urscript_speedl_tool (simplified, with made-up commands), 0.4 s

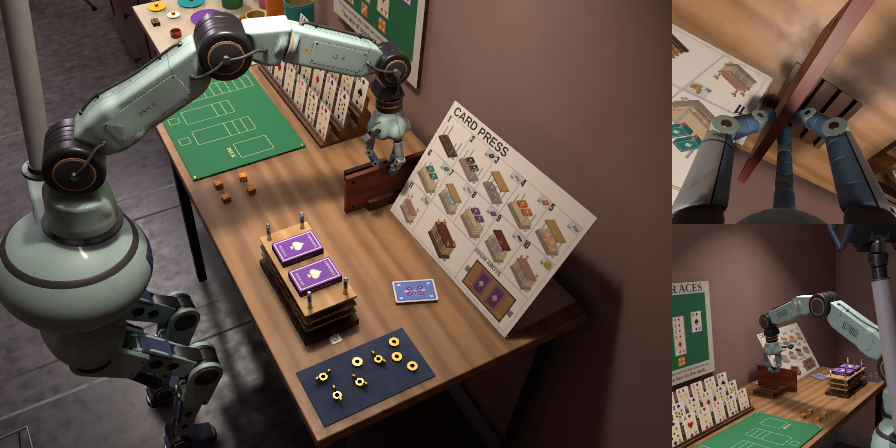R 122 973 1168, 5 99 -11, -44 12 89, 15, tips 0 -20 147, 13 7 147, -10 7 148. Base. Camera 1079, 0 71 71, 100 0 0

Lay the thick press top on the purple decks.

speedl(in_tool([0.000, 0.000, 0.000, 0.00, 0.00, 0.00]), a=5)
rq_move(255)
set_thumb([0.000, 0.044, -0.021])
set_index([-0.055, -0.032, -0.035])
set_middle([0.048, -0.028, -0.037])
set_base([0.000, 0.000, 0.000])
